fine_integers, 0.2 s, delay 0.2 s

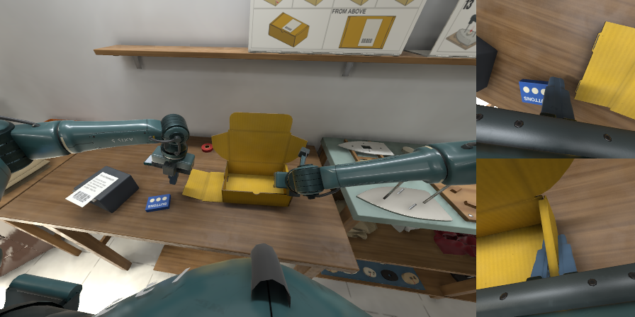R 501 -106 26, 62 5 -78, 6 -100 -1, 9. L 427 276 59, -2 29 -96, 7 -96 -29, 0. Base. Head 8 42. Camera 110 12 472, 74 10 -67, 14 -99 0
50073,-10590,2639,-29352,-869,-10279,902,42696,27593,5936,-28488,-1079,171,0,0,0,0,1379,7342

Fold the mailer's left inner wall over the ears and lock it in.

50076,-10705,1439,-29294,-875,-10413,0,42874,27165,3149,-32849,-1220,-40,0,1,9,4,1372,7340
